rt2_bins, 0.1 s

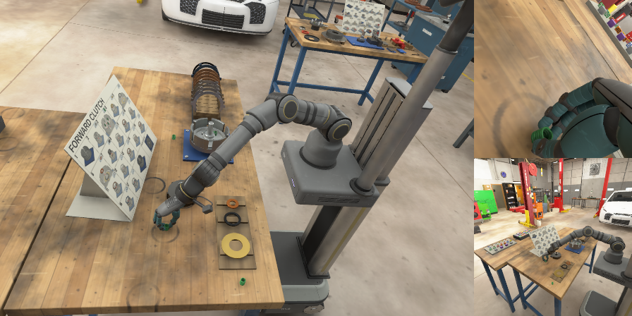R 615 296 877, 0 0 -100, 96 27 0, 8, tips 13 29 104, 20 51 105, 5 48 105. Base. Camera 590 887 1660, -18 -75 -63, -98 9 17

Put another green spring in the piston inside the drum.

0 128 128 134 128 128 128 255 128 128 128 128 128 128 128 128 128 128 128 128
